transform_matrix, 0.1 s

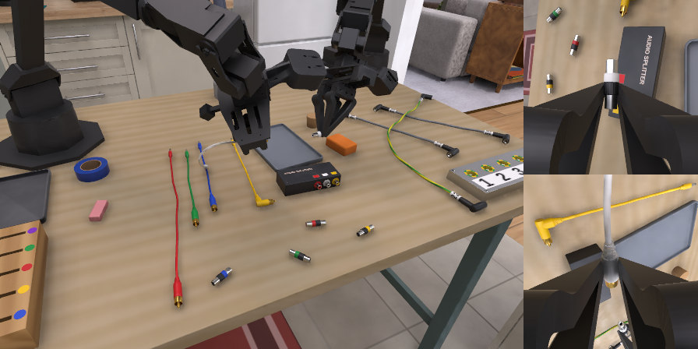R 444 -174 119, -33 38 -86, -86 25 44, 10. L 458 -37 103, 34 -49 -80, -90 8 -43, 9. Camera 871 -412 385, -71 42 -57, 51 86 1
right matrix: -0.378 -0.865 -0.331 0.444 -0.893 0.245 0.378 -0.174 -0.246 0.439 -0.864 0.119; gripper: 0.010
left matrix: -0.274 -0.899 0.341 0.458 -0.868 0.078 -0.491 -0.037 0.415 -0.431 -0.802 0.103; gripper: 0.009

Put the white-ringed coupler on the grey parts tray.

right matrix: -0.523 -0.822 -0.227 0.455 -0.821 0.414 0.393 -0.183 -0.229 0.391 -0.891 0.114; gripper: 0.000
left matrix: -0.276 -0.910 0.308 0.448 -0.872 0.102 -0.480 -0.036 0.405 -0.401 -0.822 0.102; gripper: 0.000
